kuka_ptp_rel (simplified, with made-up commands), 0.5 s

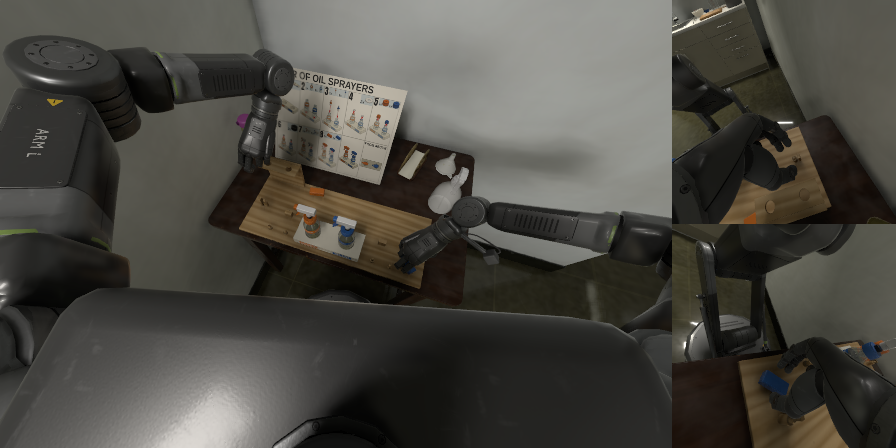R joints 64 59 -106 109 106 -49 -89, 254 -201 793, 0 1 -100, -52 85 0, 38, tips 15 20 124, 24 73 126, 6 73 126, -10 40 66, -21 39 59. L joints 92 26 -112 70 102 -106 -141, 474 261 950, 17 30 -94, 97 -19 12, 28, tips 15 -25 125, 24 -68 125, 6 -68 125, -10 -40 66, -21 -39 59. Torso joints 355. Base. Head 4 64. Camera 58 3 1426, 44 3 -90, 6 -100 0

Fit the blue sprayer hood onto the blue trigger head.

R: PTP_REL {A1 -1.71, A2 -1.38, A3 -0.14, A4 -2.21, A5 -0.50, A6 0.91, A7 -0.82}
R: GRIP(37.9)
L: PTP_REL {A1 0.01, A2 0.03, A3 0.00, A4 0.06, A5 0.00, A6 0.01, A7 0.04}
L: GRIP(28.0)
